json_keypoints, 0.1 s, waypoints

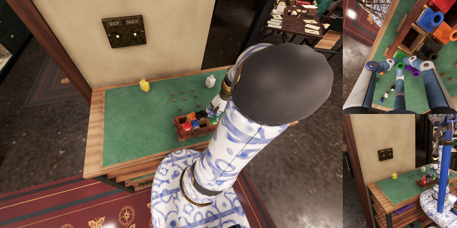R 310 -175 108, -1 2 -100, 100 3 -1, 11, tips 0 -13 146, 13 7 146, -10 7 146. Base. Head -15 55. Camera 9 133 662, 55 -15 -82, -26 -97 0
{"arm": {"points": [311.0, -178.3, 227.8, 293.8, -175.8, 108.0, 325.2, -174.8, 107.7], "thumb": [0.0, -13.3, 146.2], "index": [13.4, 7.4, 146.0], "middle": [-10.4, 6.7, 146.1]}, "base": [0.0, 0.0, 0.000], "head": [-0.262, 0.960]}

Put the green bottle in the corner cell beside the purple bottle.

{"arm": {"points": [311.1, -178.3, 227.9, 299.6, -175.5, 108.0, 319.6, -174.9, 107.8], "thumb": [0.0, -10.8, 144.2], "index": [8.9, 5.4, 144.0], "middle": [-6.4, 5.2, 144.1]}, "base": [0.1, -0.6, -0.001], "head": [-0.256, 0.960]}
